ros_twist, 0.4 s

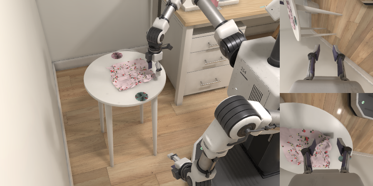R 386 -436 668, 0 0 -100, -27 96 0, 65. L 483 90 622, 7 -78 -62, -14 61 -78, 40. Camera 813 688 1662, -21 -69 -70, -96 29 0

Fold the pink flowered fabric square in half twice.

right_twist: {linear: {x: -0.009, y: 0.002, z: -0.002}, angular: {x: 0.00, y: -0.01, z: -0.15}}
right_gripper: {position: 0.065}
left_twist: {linear: {x: 0.000, y: 0.000, z: 0.000}, angular: {x: 0.00, y: 0.00, z: 0.00}}
left_gripper: {position: 0.040}
